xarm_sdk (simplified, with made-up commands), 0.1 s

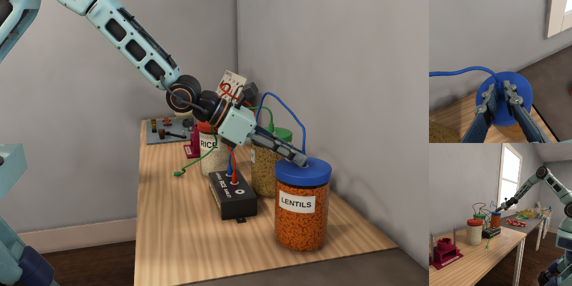R 764 -172 215, 83 -20 -52, -25 -97 -2, 14. Base. Camera 456 -828 487, 18 93 -32, 98 -20 -4
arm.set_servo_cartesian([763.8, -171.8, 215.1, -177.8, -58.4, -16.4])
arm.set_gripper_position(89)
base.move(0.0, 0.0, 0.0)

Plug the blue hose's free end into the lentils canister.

arm.set_servo_cartesian([764.1, -172.7, 216.1, -177.2, -58.8, -16.9])
arm.set_gripper_position(195)
base.move(0.1, 0.1, 0.0)
